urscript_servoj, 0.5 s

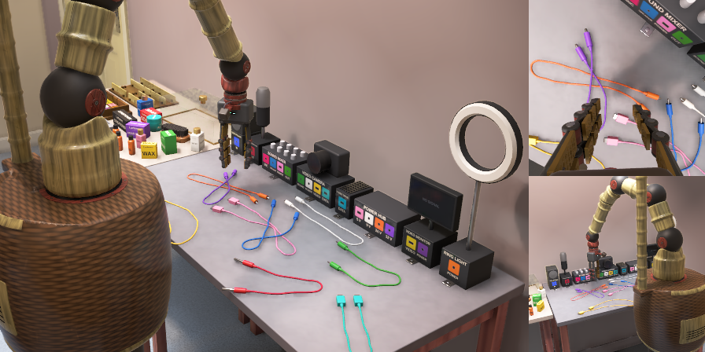R joints -20 24 42 80 -1 33 -13, 572 196 909, -1 -1 -100, 56 -83 1, 50. Torso joints 329. Base. Camera -467 -1245 1697, 56 71 -43, 78 -62 0
servoj([-0.3502, 0.4242, 0.7411, 1.4021, -0.0173, 0.5823, -0.2341])
rq_move(159)
set_torso([0.329])
set_base([0.000, 0.000, 0.0000])

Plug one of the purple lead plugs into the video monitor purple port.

servoj([-0.4414, 0.6503, 0.6340, 1.1589, -0.0050, 0.6956, -0.2572])
